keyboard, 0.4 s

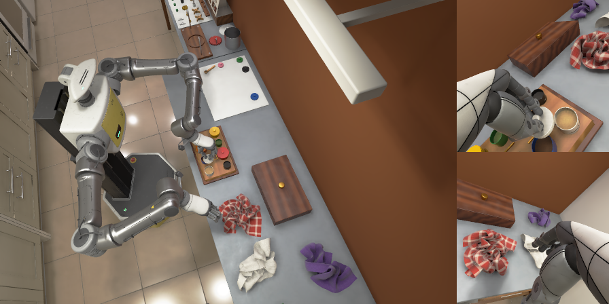R -144 1250 376, 0 100 0, 96 0 -27, 104, tips 9 -10 133, 25 112 135, 7 113 135, -11 113 131. L -150 1402 702, -1 99 -15, -100 0 4, 5, tips 17 -39 135, 26 -61 136, 7 -61 135, -11 -47 60. Base. Camera 2366, -3 89 46, 100 3 0

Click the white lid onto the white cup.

L> d1 f22 s37 k1 e1 x5
